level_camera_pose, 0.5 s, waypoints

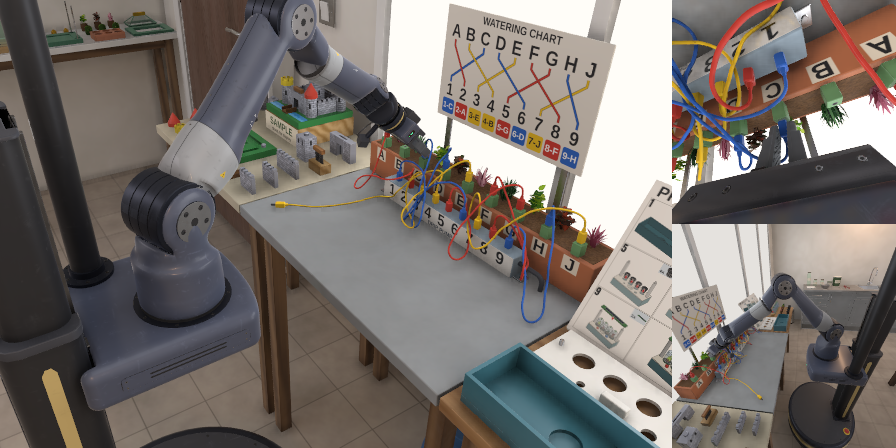R 216 579 1275, 63 72 31, -44 0 90, 12. Base. Camera 1532, 1 53 85, 100 -1 0
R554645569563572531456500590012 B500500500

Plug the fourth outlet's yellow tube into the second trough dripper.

R554645569562573530456500590026
